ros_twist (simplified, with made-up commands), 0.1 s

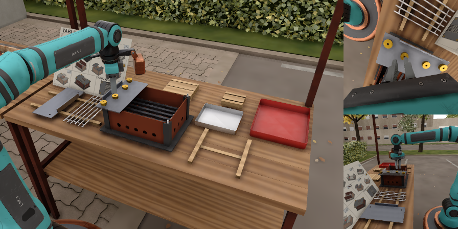R 532 114 188, 0 1 -100, 60 80 0, 18. Base. Camera -106 -711 796, 62 52 -59, 64 -77 0

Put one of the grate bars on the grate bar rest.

twist: {linear: {x: 0.026, y: -0.242, z: -0.030}, angular: {x: 0.01, y: 0.03, z: -0.99}}
gripper: {position: 0.018}
cmd_vel: {linear: {x: 0.000, y: 0.000}, angular: {z: 0.00}}
